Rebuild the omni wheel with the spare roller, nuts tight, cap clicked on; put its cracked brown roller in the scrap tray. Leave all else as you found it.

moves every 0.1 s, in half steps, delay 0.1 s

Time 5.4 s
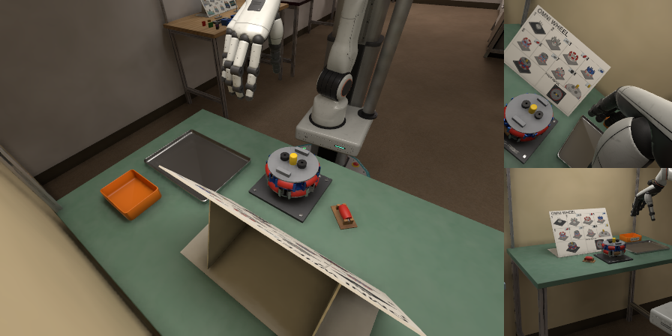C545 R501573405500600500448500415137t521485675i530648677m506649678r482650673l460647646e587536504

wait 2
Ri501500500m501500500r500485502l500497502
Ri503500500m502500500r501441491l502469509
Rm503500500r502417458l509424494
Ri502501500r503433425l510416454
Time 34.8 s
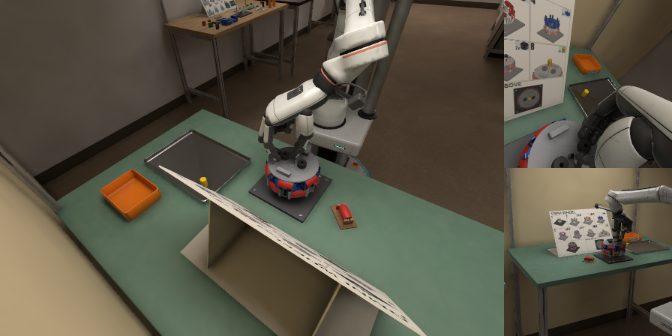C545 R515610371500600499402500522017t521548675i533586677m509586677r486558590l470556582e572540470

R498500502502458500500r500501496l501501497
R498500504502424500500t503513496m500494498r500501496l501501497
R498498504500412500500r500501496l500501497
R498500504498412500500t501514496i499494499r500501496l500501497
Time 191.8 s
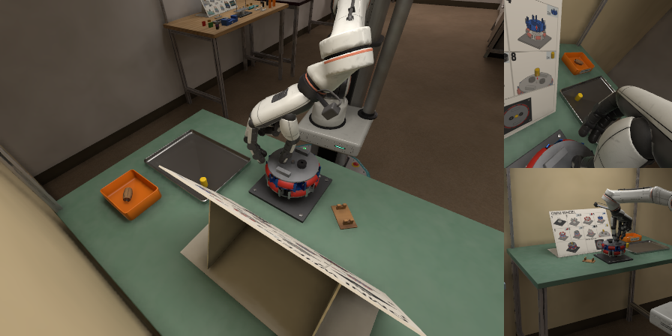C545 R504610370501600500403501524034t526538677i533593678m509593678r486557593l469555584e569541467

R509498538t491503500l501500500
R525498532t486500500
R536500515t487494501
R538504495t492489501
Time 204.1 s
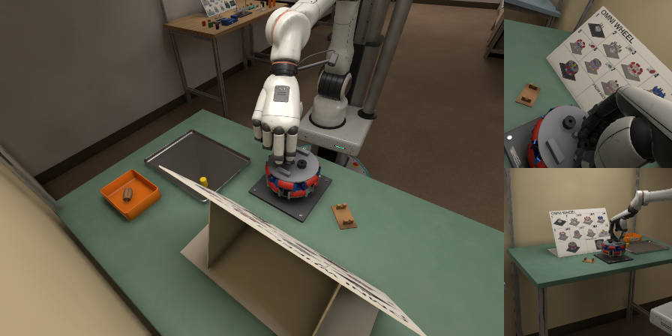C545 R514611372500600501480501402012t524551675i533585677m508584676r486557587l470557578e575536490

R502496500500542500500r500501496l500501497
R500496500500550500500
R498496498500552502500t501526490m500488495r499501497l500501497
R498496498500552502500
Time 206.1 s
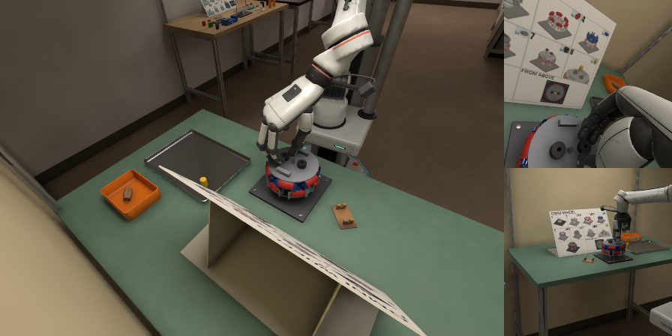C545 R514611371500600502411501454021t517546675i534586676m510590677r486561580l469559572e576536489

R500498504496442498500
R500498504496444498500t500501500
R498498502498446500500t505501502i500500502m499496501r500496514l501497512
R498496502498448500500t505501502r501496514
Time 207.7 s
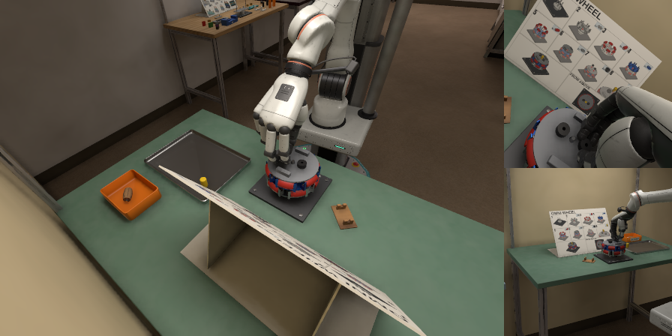C545 R515611372501600500438500422012t518551675i534583677m508585677r486557588l470557579e577536493

R496496500502550504500
R496494500502530504500t512527490r500501496l500501497
hold
Rt514527490i497492497m500485493r499501497l500501497
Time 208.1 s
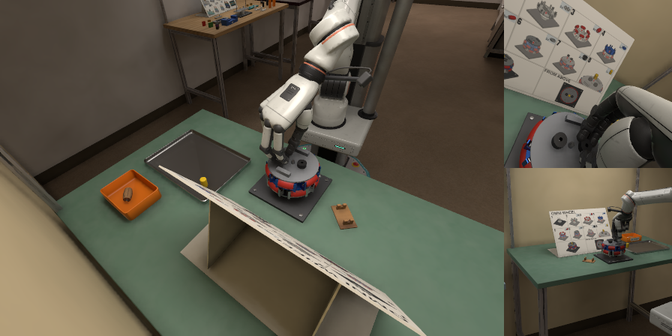C545 R515611371500600499416500446010t515552675i534581676m508585677r486558582l470558575e577536491

hold
R496496502500508500500t515528489r499502498
R496494502500540500500
R496494502500572500500t516528489r500502499
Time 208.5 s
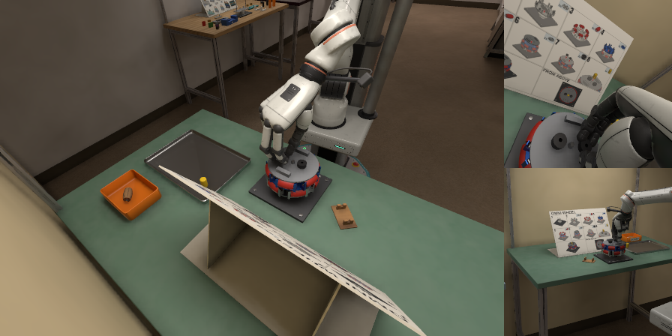C545 R515611371500600500413500451011t515552675i534581676m509585677r486560580l469559572e576536488

R496494500502588500500
R494494500502594500500
R496494502502580500500t517528489i497491496m498483492
R496494502502544500500
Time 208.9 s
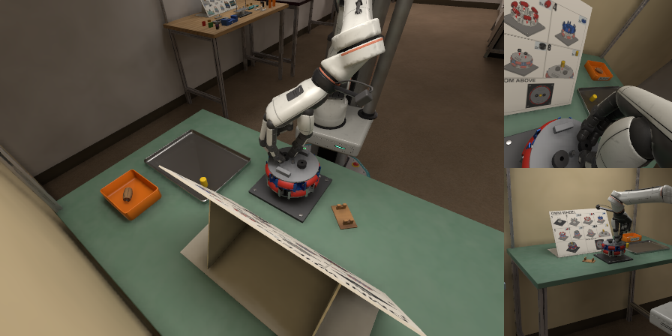C545 R515611371500600498401500512011t515551675i534581676m509586678r486561579l469559572e573539472

hold
Rt520529489
R498494506502504500500
R498494506502504500500
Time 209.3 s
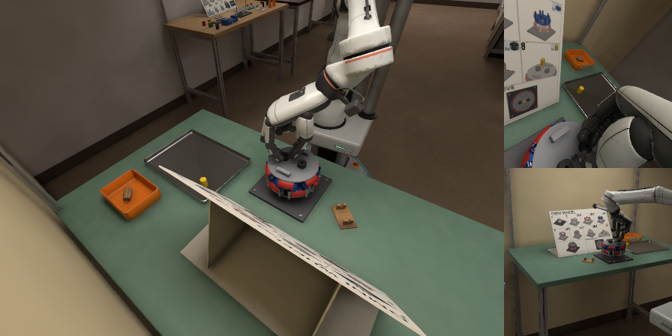C545 R515611370500600499403500523011t515552675i533581676m508586678r486561579l469559572e572540469

Rt521529488
Rt513518494i498494498m500489495
Rt502503499i500499499m500498499
Rt500499500i500501500m500501500
Rt501499500i500502500m500501500
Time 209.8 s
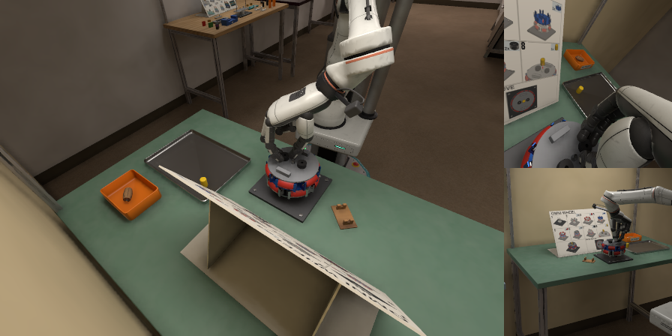C545 R515611370500600500403500523012t514551675i534581676m508587678r486561579l469559572e572540469

Rt501499500i499502500m500502500
Rt501499500i500502500m500503500
Rt503493500i500507500m500506500r500499502l501498503
Rt506491501i500510501m501504500r500499505l500498505
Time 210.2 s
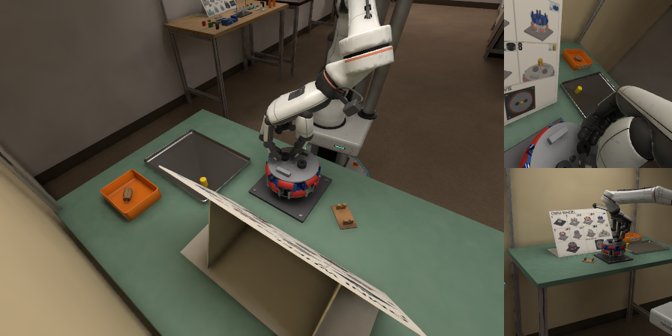C545 R514610371500600500403500524019t514547675i534585676m508590678r486561580l469559572e572540469

Rt506493501i500507501r500496507l501496506
Rt503498501i500502501r500498508l501498507
R500492502r500500505
R500472502t501501500r500500506l500501504
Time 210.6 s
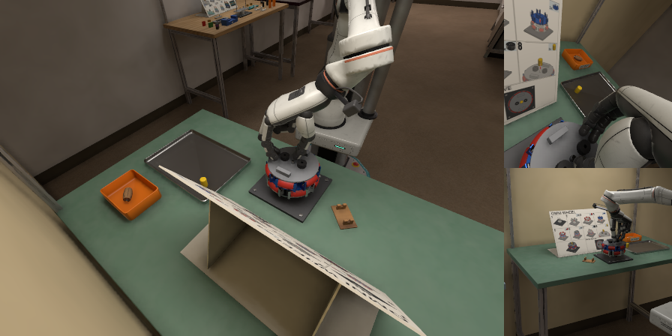C545 R515610371500600500403500524033t520540676i534593678m509593678r486557589l470555581e572540469

R488460502500494500500t501500500r500500503l501500502
R462464503500482502500r500500503l501500502
R438478505500472502500t501499500i500501500m500501500r500500501
R424488505498466502500l500500501
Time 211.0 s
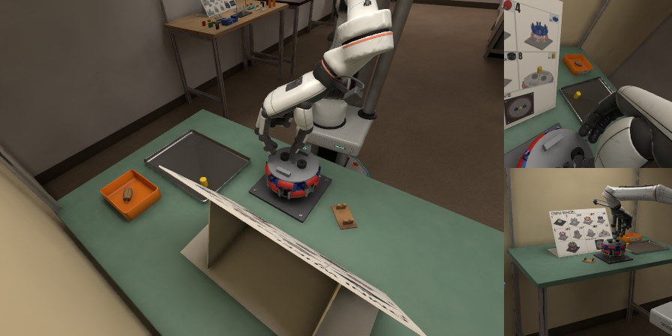C545 R509603371499600500401499516032t521540676i534593678m509593678r486558593l470555584e571539471

R422496505498466502500t500498500i500502500m500502500
R422498505496466504500t500499500m500501500
R422498503496466504500t500499500m500501500
R422496505496466504500
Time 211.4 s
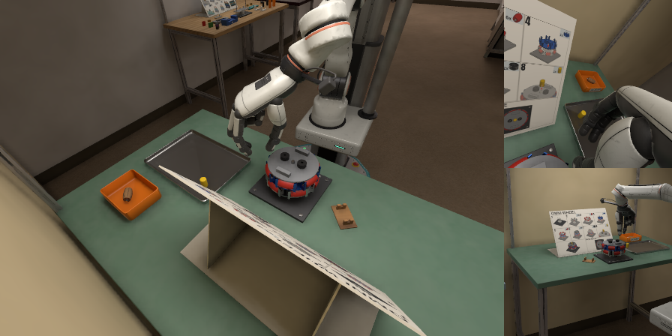C545 R494603371499600500400499493036t521538676i534595678m509595678r486557593l470555584e569539474

R422500505496466506500
R424502503496466506500
R424506503496466504500
R424512505496468504500
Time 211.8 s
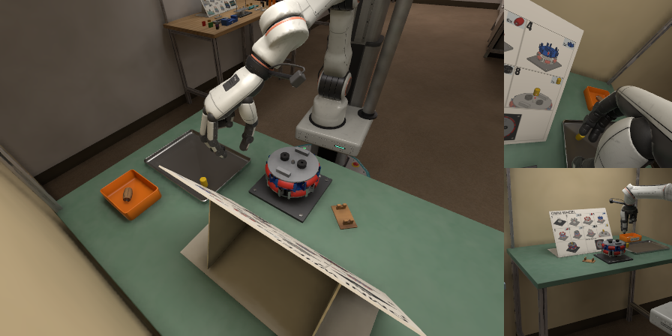C545 R475603371497600499407497464036t521538676i534595678m509595678r486557593l470555584e564539475

R426520505496468504500
R432534503496466504500
R442546503496466504500
R454558503494466504500
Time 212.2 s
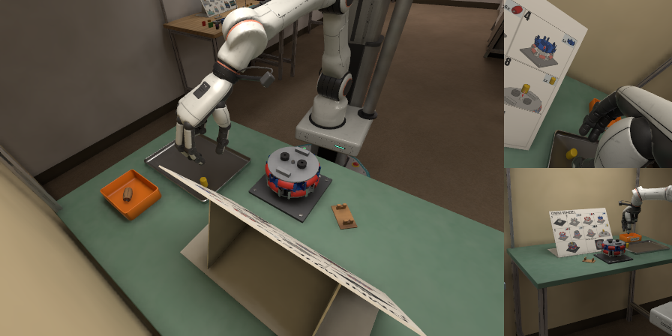C545 R460609371496600497419495441036t521538676i534595678m509595678r486557593l470555584e556542473

R468562503494470504500
R484556506496476504500
R494540504496484504500
R500518502496492502500
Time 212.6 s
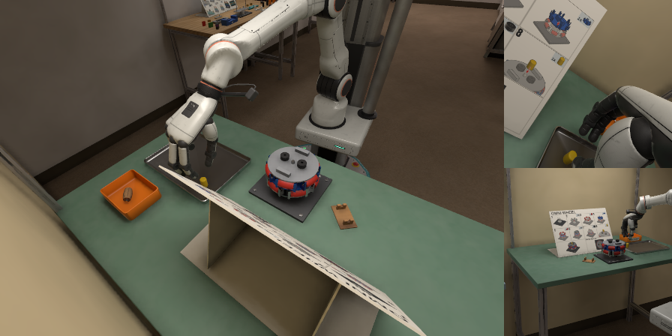C545 R454622372495600495433492426036t521538676i534595678m509595678r486557593l470555584e552543472

R502504502
hold
hold
R500498502
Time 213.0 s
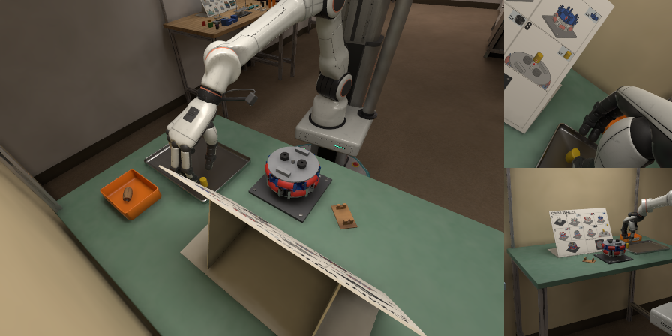C545 R454623372494600493435491425036t521538676i534595678m509595678r486557593l470555584e552543472

R500500502t500501500i500499500m500499500
R502510502t500503500
R506522504t500501500
R506528504
R502524502
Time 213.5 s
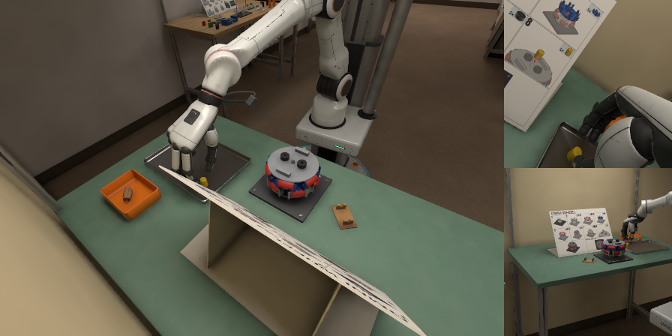C545 R455627372494600493435491425033t521540676i534594678m509594678r486557593l470555584e552543472

R500524502
R500522502
R500514502
hold
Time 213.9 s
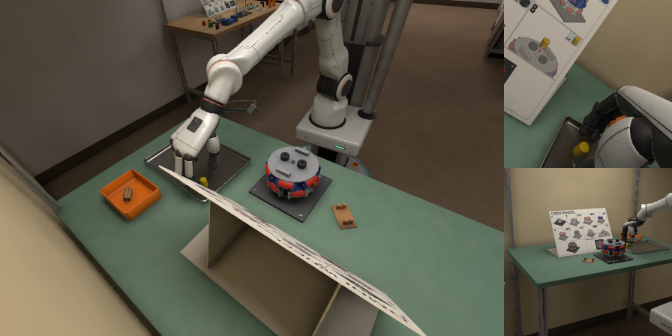C545 R454632372494600493435491425034t521539676i534594678m509594678r486557593l470555584e551544471

hold
Rt500501500i500499500m500498500
Rt500506500i500494500m500493500
Rt500511500i500489500m500488500
Rt500507500i500492500m500494500
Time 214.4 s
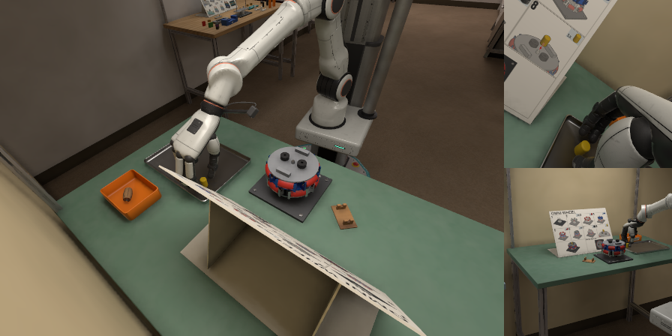C545 R454632372494600493435491425030t521541676i534592678m509592678r486557593l470555584e551544471

Rt500504499i500498499m500498499l500500499
Rt500499500i500499500m500499500l501500500
Ri500501500m500499500
Rt500505499i499497500m500497499r500500498l500501499
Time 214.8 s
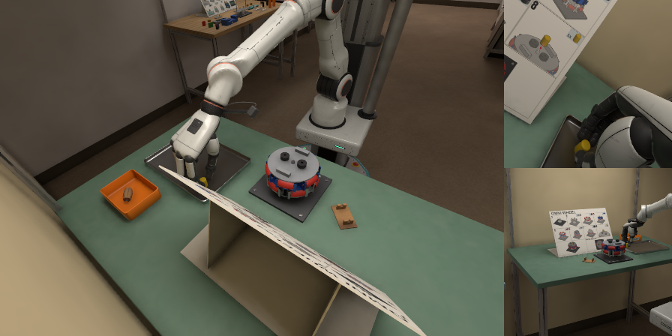C545 R454632372494600493435491425016t522548676i534585678m509584678r486557593l470555584e551544471

Rt501513496i499493498m500494497r500500496l500500496
Rt501516495i499492498m500493497r500500496l501501496
Rr500500496l501501496
R502494500m499493497r500500496l501501496
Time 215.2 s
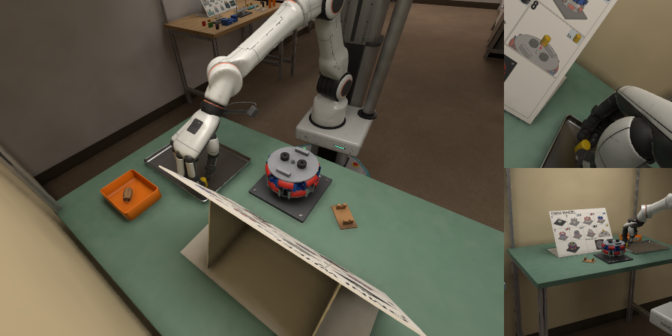C545 R454632372494600493435491425010t522552675i534582677m509583677r486557589l470556580e551544471

R502488500i499494498r500501496
R502478502r500501496l500501497
R500470502r499501496l500501497
R500476502
